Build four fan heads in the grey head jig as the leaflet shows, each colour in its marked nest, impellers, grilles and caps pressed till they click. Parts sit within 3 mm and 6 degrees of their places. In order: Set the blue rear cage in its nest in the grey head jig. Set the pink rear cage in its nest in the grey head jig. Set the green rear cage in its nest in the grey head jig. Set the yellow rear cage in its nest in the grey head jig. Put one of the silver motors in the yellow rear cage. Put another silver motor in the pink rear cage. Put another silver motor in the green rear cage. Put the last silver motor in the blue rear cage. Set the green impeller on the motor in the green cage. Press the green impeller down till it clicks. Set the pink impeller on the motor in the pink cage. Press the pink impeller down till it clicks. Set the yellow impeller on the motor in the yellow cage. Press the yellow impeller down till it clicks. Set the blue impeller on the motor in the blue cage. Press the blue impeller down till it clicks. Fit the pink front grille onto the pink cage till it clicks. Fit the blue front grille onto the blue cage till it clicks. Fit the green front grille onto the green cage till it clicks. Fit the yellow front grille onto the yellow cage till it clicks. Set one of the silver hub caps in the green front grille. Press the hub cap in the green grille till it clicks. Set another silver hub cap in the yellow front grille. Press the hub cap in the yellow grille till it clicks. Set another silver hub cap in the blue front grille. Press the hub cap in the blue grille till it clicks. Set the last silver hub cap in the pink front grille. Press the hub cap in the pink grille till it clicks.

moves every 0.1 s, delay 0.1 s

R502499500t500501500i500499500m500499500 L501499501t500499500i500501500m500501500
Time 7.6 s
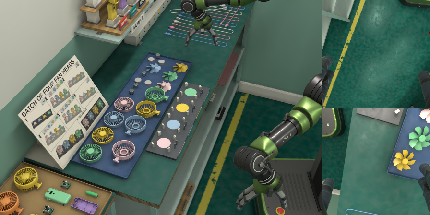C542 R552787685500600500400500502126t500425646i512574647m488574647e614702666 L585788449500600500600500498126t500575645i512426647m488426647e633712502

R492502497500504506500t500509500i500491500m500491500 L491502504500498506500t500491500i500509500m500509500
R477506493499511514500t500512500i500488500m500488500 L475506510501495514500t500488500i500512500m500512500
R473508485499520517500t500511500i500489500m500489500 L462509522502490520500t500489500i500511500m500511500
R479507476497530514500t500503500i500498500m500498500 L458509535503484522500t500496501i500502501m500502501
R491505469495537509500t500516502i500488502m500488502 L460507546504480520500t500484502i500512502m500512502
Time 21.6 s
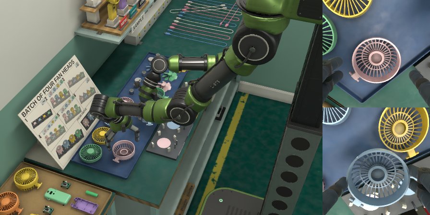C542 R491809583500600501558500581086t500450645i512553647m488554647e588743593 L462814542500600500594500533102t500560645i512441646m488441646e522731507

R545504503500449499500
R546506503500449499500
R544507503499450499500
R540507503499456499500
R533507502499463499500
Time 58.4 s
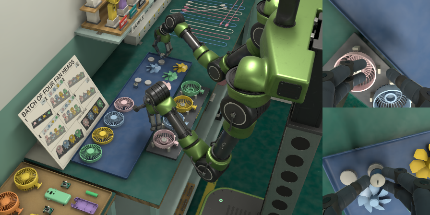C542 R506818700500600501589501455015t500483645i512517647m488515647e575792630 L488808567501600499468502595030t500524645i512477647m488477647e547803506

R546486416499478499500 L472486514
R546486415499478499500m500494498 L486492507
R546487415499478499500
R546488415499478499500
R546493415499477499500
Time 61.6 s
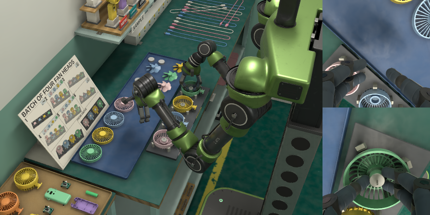C542 R538824642503600497600497507018t500481646i512517646m488516647e609807591 L481804571500600499468501595030t500524645i512477647m488477647e541800511

R500501500t500496500i500506501m500505500
R500499499t500495500i500508501m500507500
R501493499i500508501m500505500
R501486499t500498500i500507501
R501476500i500503500
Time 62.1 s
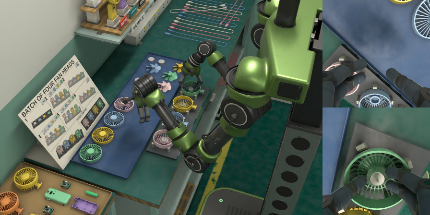C542 R538823642503600497600497507030t500476646i512524647m488523646e609807591 L481804571500600499468501595030t500524645i512477647m488477647e540800511

R497469500i500499500
R482468503
R464472506500501500500
R443481510500502501500
R428490512501503501500
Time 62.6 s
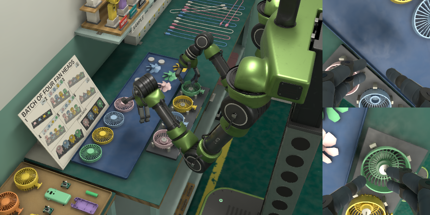C542 R529812643503600497600498506030t500476646i512523647m488523646e599806600 L481804571500600499468501595030t500524645i512477647m488477647e541800511

R419498513501503501500
R415503513502503501500
R414505514502503502500
R413507514502503502500
R414510514502503502500
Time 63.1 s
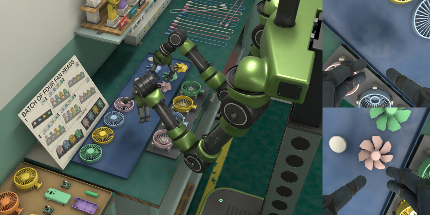C542 R497813649502600498600498502030t500476646i512523647m488523646e577800611 L481804571500600499468501595030t500524645i512477647m488477647e541800511

R416513514502503502500
R429515512502503502500
R445515509
R466511505
hold
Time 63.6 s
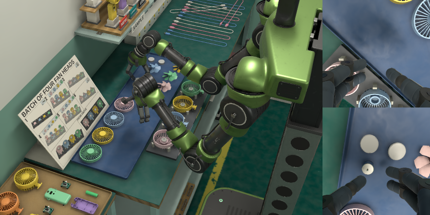C542 R471819653501600499600499499030t500476646i512523647m488523646e561791616 L481804571500600499468501595030t500524645i512477647m488477647e541800511

hold
hold
hold
hold
R500510499
R501519500500501501500
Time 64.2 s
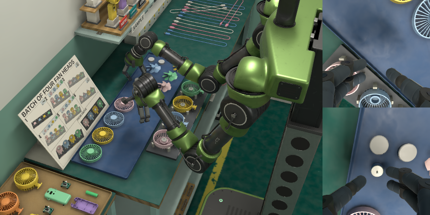C542 R469819654500600500600500499030t500476646i512523647m488523646e560790616 L481804571500600499468501595030t500524645i512477647m488477647e541800511

R501524500
R501522500
R501514500
R501508499
hold
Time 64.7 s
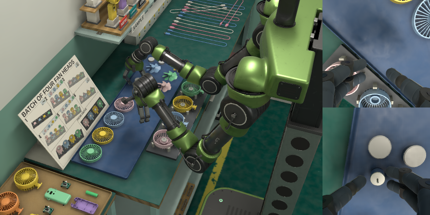C542 R469827654500600500600500498030t500476646i512523647m488523646e562792615 L481804571500600499468501595030t500524645i512477647m488477647e541800511

hold
hold
hold
Rt500505500i500495500m500496501
hold
Rt500505500i500495500m500496500
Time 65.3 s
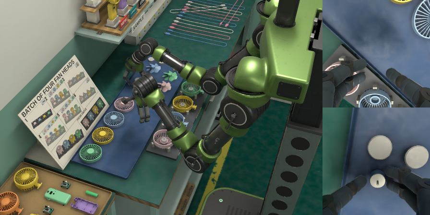C542 R469828654500600500600500498024t500479646i512520647m488521647e562792615 L481804571500600499468501595030t500524645i512477647m488477647e541800511

Rt500505500i500495500m500494500
Rt500505500i500495500m500494500
Rt500505500i500495500m500495500
Rt500502499i500498499m500499499
Rt500505497i500496498m500496498
